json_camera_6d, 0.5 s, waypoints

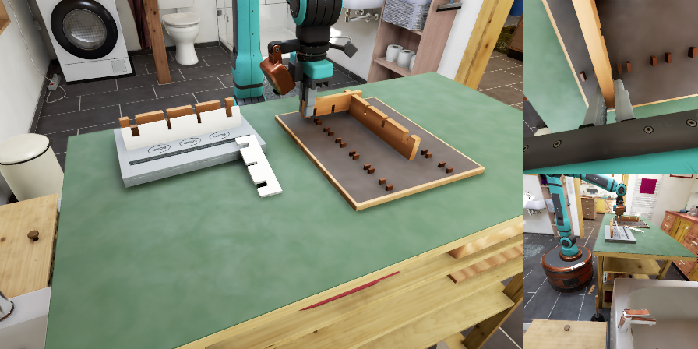R 104 -152 766, 0 79 61, 37 57 -73, 12. Base. Camera 1253, 0 -79 -62
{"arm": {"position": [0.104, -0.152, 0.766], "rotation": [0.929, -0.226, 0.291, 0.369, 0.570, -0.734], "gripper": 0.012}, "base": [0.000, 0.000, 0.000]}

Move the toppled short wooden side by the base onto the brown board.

{"arm": {"position": [0.103, -0.158, 0.761], "rotation": [0.930, -0.226, 0.290, 0.368, 0.575, -0.731], "gripper": 0.000}, "base": [0.000, 0.000, 0.001]}
